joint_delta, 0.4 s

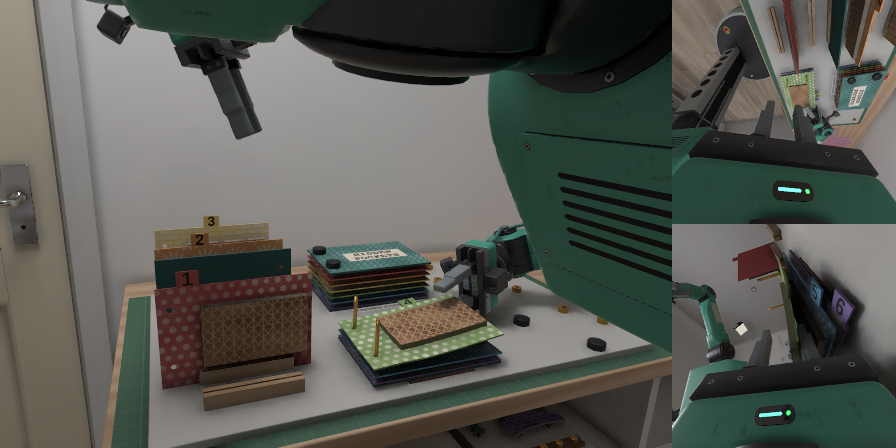R joints 48 39 -81 88 -32 61 -11, 458 -33 915, -42 90 -15, -1 -17 -99, 38. L joints 104 69 -91 122 119 -86 120, 437 263 1176, -14 -34 -93, 92 -40 1, 28. Torso joints 724. Base. Camera -116 355 1211, 91 -33 -26, -34 -94 2

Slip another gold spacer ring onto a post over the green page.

R508526514481513547493500 L500500500500500500501500 B500500500
